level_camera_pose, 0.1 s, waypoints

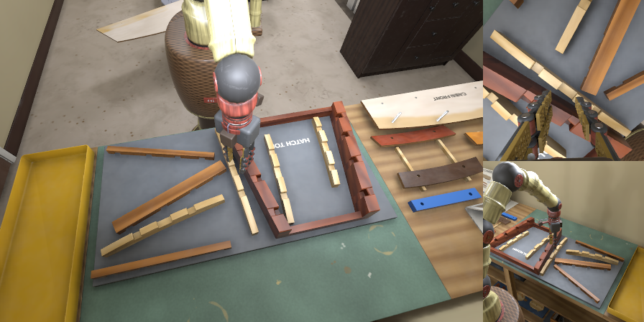R -7 565 335, -1 100 0, -85 -1 52, 38. Base. Camera 684, 1 86 51, 100 -1 0
R498641334499600500415499552038 B500500500

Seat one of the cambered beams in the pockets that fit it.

R512641338500600501409500542038 B500499500
